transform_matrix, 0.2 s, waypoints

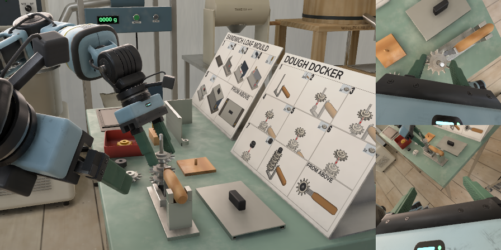R 467 -85 235, 26 71 -65, 92 -38 -5, 110. L 539 287 95, 39 -23 -89, -49 -87 1, 55. Camera 590 -498 434, 1 94 -33, 100 -1 -1
right matrix: 0.280 0.924 0.260 0.467 0.592 -0.380 0.711 -0.085 0.756 -0.045 -0.653 0.235; gripper: 0.110
left matrix: 0.777 -0.491 0.395 0.539 -0.435 -0.871 -0.229 0.287 0.456 0.006 -0.890 0.095; gripper: 0.055

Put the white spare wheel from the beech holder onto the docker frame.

left matrix: 0.776 -0.491 0.396 0.539 -0.434 -0.871 -0.229 0.287 0.457 0.006 -0.889 0.086; gripper: 0.046
